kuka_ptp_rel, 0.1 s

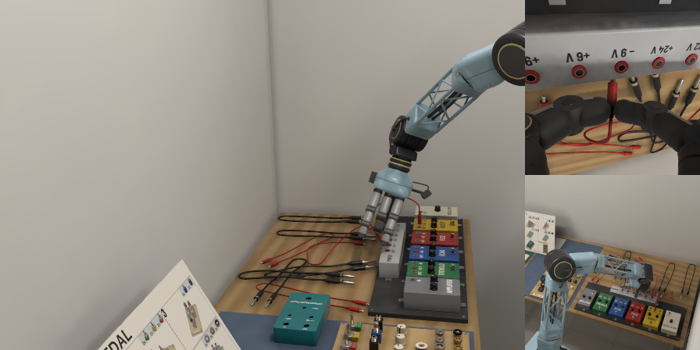R joints -11 27 -43 108 -130 -59 24, 680 -155 74, 24 31 -92, -16 95 28, 2, tips 0 -14 159, 30 95 176, 0 11 160, -30 94 176. Torso joints 319. Base. Camera 241 1500 722, 41 -87 -27, -91 -41 -5

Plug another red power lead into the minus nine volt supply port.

PTP_REL {A1 -0.42, A2 2.51, A3 -0.51, A4 -3.87, A5 -3.79, A6 -4.82, A7 3.19}
GRIP(0.0)
